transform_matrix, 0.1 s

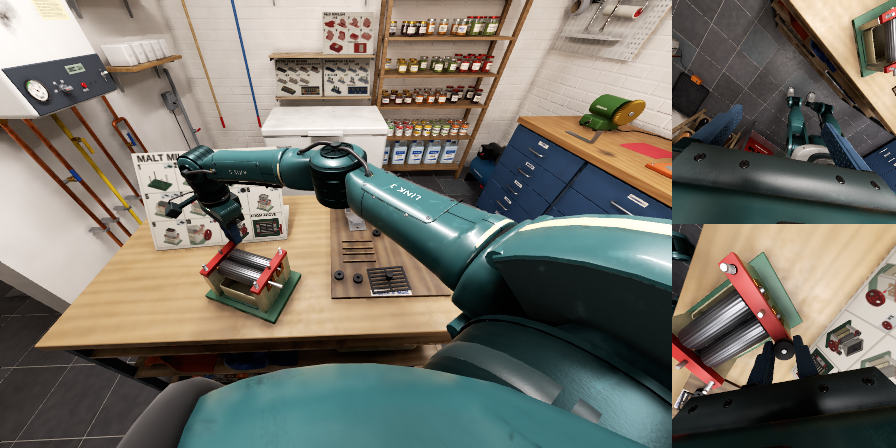R 595 -29 133, 0 -1 -100, 94 35 0, 26. L 298 272 367, 0 0 -100, 0 -100 0, 110. Base. Head -32 43. Camera 100 -43 562, 62 -39 -68, -53 -85 0
right matrix: -0.346 0.938 0.000 0.595 0.938 0.346 -0.005 -0.029 -0.005 -0.002 -1.000 0.133; gripper: 0.026
left matrix: 1.000 0.001 -0.003 0.298 0.001 -1.000 0.001 0.272 -0.003 -0.001 -1.000 0.367; gripper: 0.110
base: 0.000 0.000 0.000
head: -0.556 0.749

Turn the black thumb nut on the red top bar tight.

right matrix: 0.131 0.991 0.003 0.594 0.991 -0.131 0.002 -0.030 0.002 0.003 -1.000 0.133; gripper: 0.000
left matrix: 1.000 0.001 -0.003 0.298 0.001 -1.000 0.001 0.271 -0.003 -0.001 -1.000 0.368
head: -0.553 0.748
